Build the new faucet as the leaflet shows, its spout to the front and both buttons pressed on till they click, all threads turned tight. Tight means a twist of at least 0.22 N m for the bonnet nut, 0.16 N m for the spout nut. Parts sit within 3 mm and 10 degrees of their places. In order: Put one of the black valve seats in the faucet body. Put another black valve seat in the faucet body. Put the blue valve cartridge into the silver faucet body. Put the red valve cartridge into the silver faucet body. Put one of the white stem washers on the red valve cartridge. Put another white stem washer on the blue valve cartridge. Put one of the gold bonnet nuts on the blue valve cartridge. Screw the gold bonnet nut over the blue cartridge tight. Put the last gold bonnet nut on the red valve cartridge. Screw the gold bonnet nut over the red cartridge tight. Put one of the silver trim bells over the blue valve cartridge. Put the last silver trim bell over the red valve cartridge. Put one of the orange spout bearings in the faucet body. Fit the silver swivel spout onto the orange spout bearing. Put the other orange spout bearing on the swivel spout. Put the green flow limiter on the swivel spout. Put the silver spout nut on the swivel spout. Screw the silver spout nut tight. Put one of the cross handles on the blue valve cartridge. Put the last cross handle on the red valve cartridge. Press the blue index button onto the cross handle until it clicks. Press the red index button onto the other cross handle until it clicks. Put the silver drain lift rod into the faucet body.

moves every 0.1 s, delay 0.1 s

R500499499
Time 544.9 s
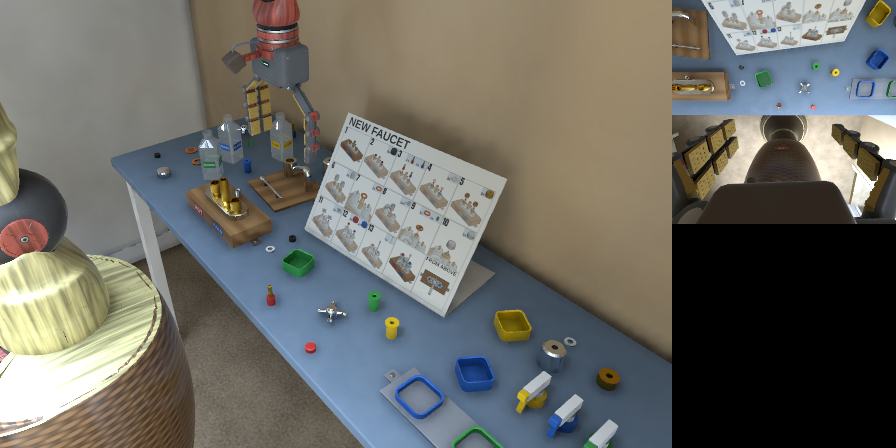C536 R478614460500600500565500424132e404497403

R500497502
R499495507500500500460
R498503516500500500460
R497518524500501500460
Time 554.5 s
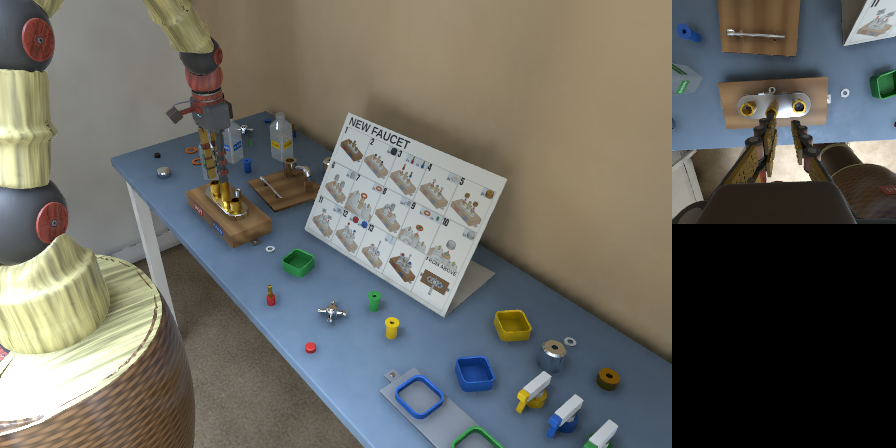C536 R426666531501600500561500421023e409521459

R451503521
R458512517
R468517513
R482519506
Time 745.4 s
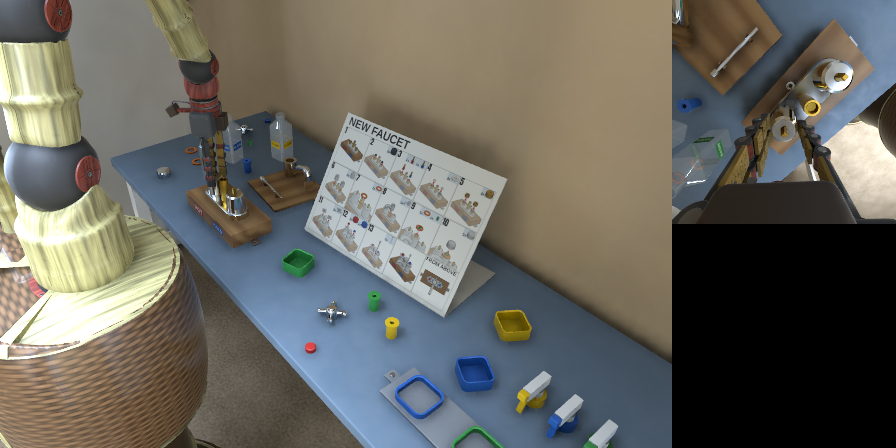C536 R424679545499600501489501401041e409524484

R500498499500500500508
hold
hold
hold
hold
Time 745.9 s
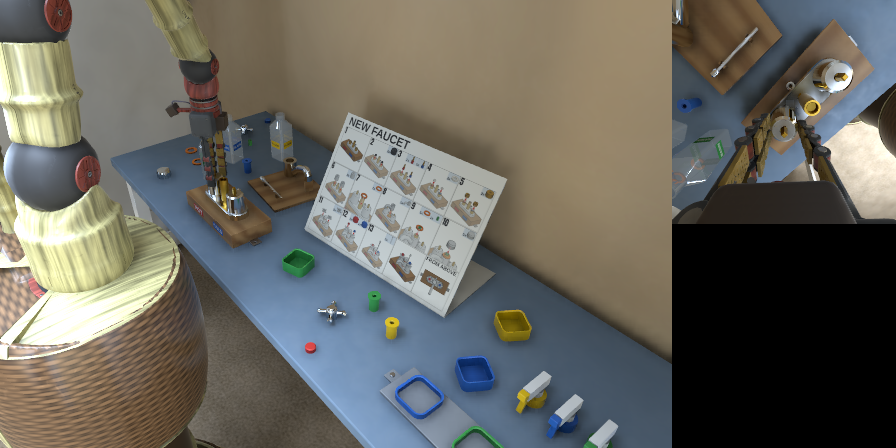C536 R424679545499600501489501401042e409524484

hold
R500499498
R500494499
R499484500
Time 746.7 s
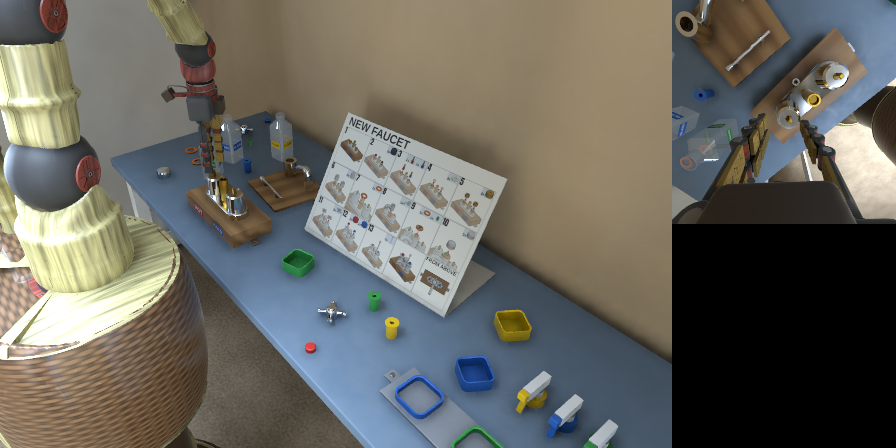C536 R423668548499600501497501400049e407520480

R484479534500480500500
R483484537500479500500
R482489538500479500500
R482492538500480500500
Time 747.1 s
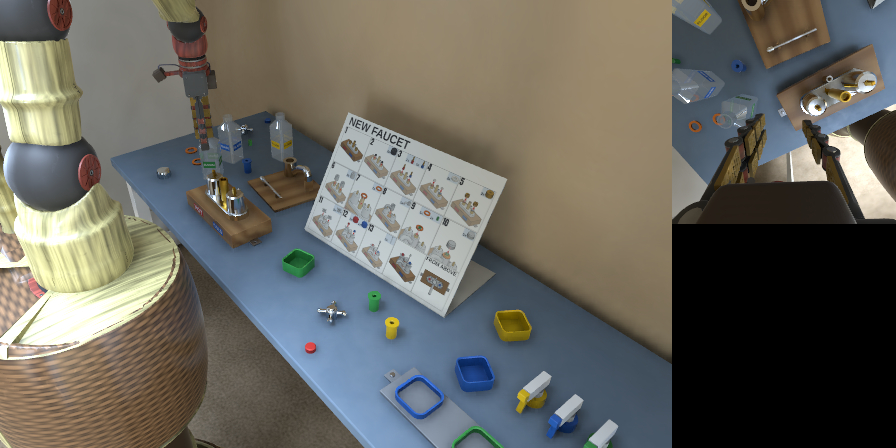C536 R416660563499600500526500403057e404520484

R482495538501480500500
R482496538501479500500
R482498538501479500500
R482498539501480500500
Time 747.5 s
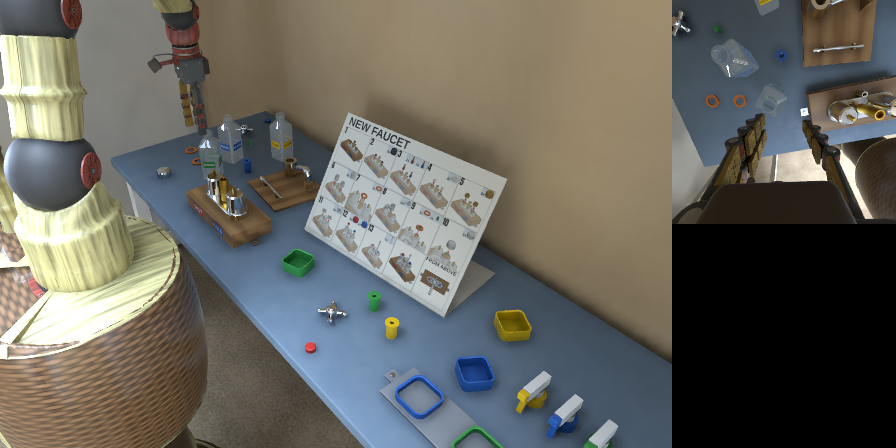C536 R409659579500600500552500415057e401525493

R481500539501480500500
R481502539501479500500
R482505538501479500500
R483508538501480500500
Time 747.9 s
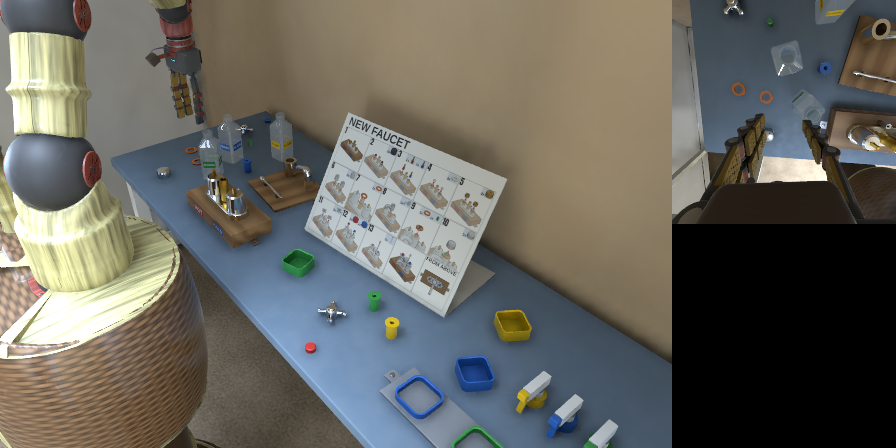C536 R401660595500600500574500433057e398533504

R483512536501480500500
R483516535501479500500
R485521532501479500500
R487526529501480500500
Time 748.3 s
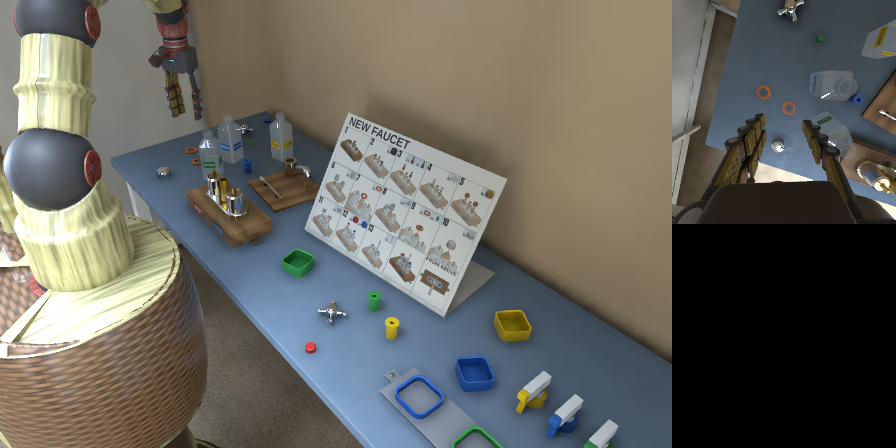C536 R395666611500600499590500457057e395545515

R489531523501480500500
R490535519501479500500
R493538513501483500500
R495540509501489500500
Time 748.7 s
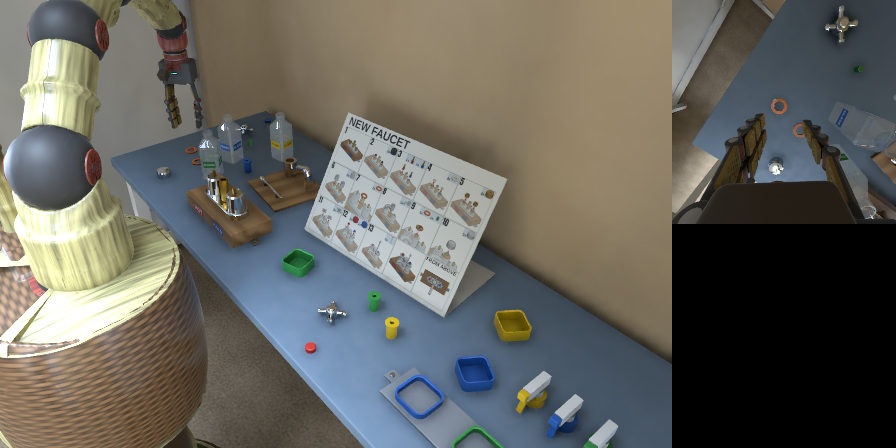C536 R390680621500600499599500485057e393560525

R498535504501495500500
R499527501
R500517499
R500510498
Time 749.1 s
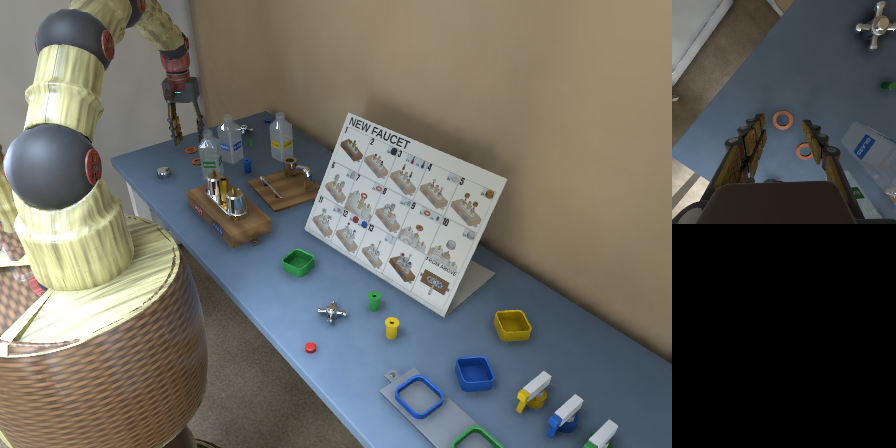C536 R389694623500600499600499492057e392572530

R500505498
hold
hold
hold
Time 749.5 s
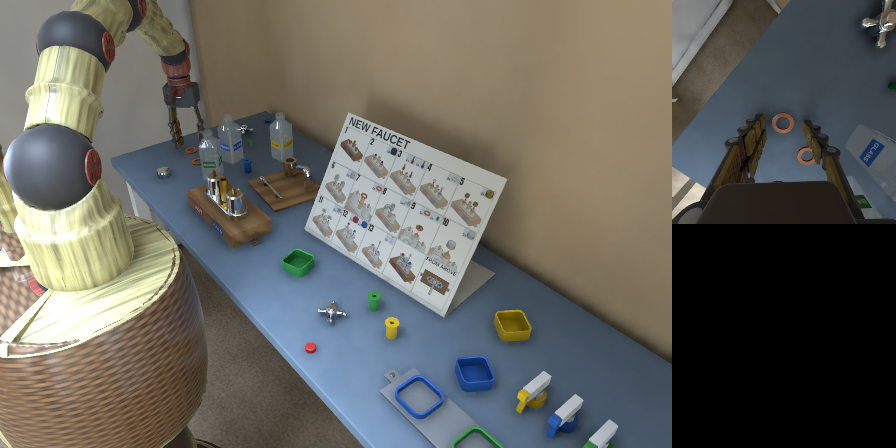C536 R389696623500600500600500491057e392574531

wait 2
R499501496500500500489
R498505495
R498507494
R499507496
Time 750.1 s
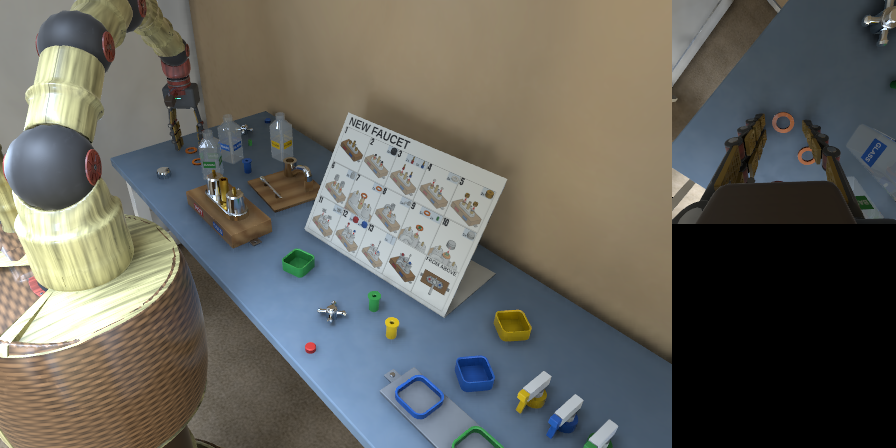C536 R389697622500600500600500491057e392574530

hold
R500500498
R500498498501500500481
hold
